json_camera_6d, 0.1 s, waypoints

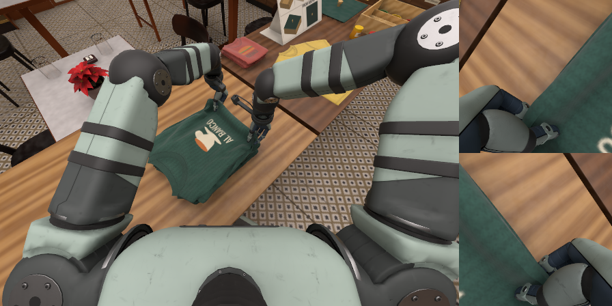R 79 -52 605, -37 71 60, 62 -29 73, 2, tips 13 30 106, 18 46 106, 6 45 107, -11 36 101. L -58 -184 668, -39 70 59, -63 27 -73, 0, tips 22 -34 105, 18 -47 107, 4 -41 105, -9 -36 100. Base. Head 0 63. Camera 1400, 0 -45 -89
{"right": {"position": [0.079, -0.052, 0.605], "rotation": [-0.690, -0.643, 0.332, 0.621, -0.290, 0.728], "gripper": 0.002, "thumb": [0.013, 0.030, 0.106], "index": [0.018, 0.046, 0.106], "middle": [0.006, 0.045, 0.107], "ring": [-0.011, 0.036, 0.101]}, "left": {"position": [-0.058, -0.184, 0.668], "rotation": [0.676, 0.656, -0.336, -0.626, 0.270, -0.731], "gripper": 0.000, "thumb": [0.022, -0.034, 0.105], "index": [0.018, -0.047, 0.107], "middle": [0.004, -0.041, 0.105], "ring": [-0.009, -0.036, 0.100]}, "base": [0.000, 0.000, 0.000], "head": [-0.002, 1.100]}

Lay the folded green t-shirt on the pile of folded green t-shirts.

{"right": {"position": [0.081, -0.053, 0.609], "rotation": [-0.689, -0.644, 0.332, 0.622, -0.291, 0.727], "gripper": 0.000, "thumb": [0.019, 0.073, 0.080], "index": [0.015, 0.021, 0.093], "middle": [0.004, 0.030, 0.099], "ring": [-0.010, 0.033, 0.099]}, "left": {"position": [-0.056, -0.185, 0.672], "rotation": [0.676, 0.658, -0.332, -0.620, 0.265, -0.738], "gripper": 0.000, "thumb": [0.019, -0.072, 0.080], "index": [0.016, -0.021, 0.092], "middle": [0.004, -0.030, 0.098], "ring": [-0.009, -0.034, 0.099]}, "base": [0.000, 0.000, -0.001], "head": [-0.002, 1.096]}
